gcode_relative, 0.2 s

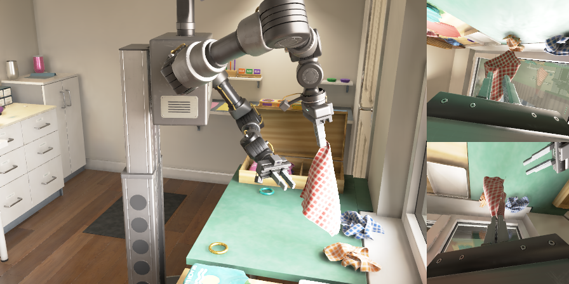R 472 -280 363, 24 5 -97, -18 98 0, 2. L 402 -157 170, 45 -83 -32, 88 48 0, 22. Base. Camera 209 -1473 742, -4 95 -31, 100 4 1

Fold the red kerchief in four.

T1 G91 G1 X0.0 Y0.0 Z0.0 A0.0 B0.0 C0.0 S0.0
T2 G91 G1 X3.1 Y-21.7 Z3.3 A-1.3 B-1.0 C5.4 S22.0
